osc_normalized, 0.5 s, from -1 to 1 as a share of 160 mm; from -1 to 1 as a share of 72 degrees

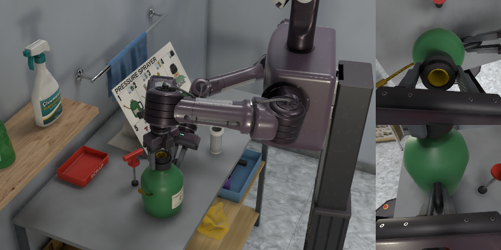R 424 -76 890, 18 73 -66, 97 -23 0, 16. L 445 14 980, 0 0 -100, -61 -79 0, 66. Base. Camera 77 1443 2220, 16 -79 -60, -98 -20 1

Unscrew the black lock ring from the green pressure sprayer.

[0.000, 0.000, 0.000, 0.000, 0.000, 0.000, 1.00, -0.004, 0.001, 0.004, 0.001, -0.001, 0.794, -0.03, 0.000, 0.000, 0.000]
